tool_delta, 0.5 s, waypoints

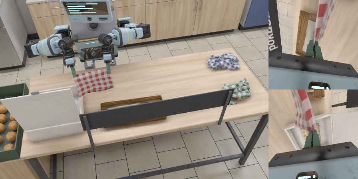R -419 1079 1201, 12 92 -36, 17 -38 -91, 2. L -203 1091 1243, 4 93 -37, -18 37 91, 4. Base. Camera 1386, -2 71 70, 100 3 0

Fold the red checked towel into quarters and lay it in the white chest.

R500499500500499501498 L499500500500500501496 B519421501
